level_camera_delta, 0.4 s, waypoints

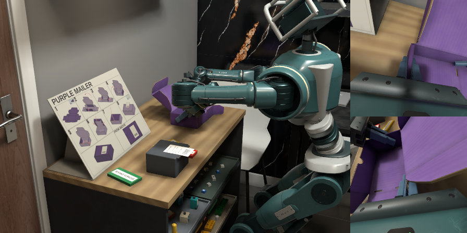R 48 686 1811, -33 58 -74, -90 4 43, 3. L 14 673 1653, -65 69 31, 44 1 90, 9. Base. Camera 1489, 0 37 93, 100 1 0

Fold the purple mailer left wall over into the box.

R501502495500498500497 L498508502500499500499 B500500500
